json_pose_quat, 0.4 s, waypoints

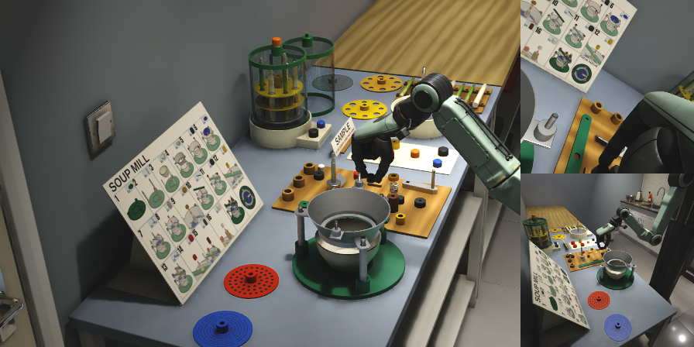R 570 -47 131, 5 -1 -100, 99 -13 5, 6, tips 20 37 148, 21 71 150, 8 54 78, -14 50 70. Base. Camera -66 1457 1059, 46 -74 -49, -87 -50 -6
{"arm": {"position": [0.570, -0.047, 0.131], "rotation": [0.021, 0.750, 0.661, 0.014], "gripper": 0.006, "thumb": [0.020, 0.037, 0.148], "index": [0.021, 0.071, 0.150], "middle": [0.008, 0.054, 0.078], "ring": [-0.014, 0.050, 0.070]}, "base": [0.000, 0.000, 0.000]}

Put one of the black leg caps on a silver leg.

{"arm": {"position": [0.521, 0.020, 0.176], "rotation": [0.020, 0.826, 0.563, 0.009], "gripper": 0.000, "thumb": [0.021, 0.045, 0.147], "index": [0.022, 0.065, 0.148], "middle": [0.008, 0.054, 0.077]}}
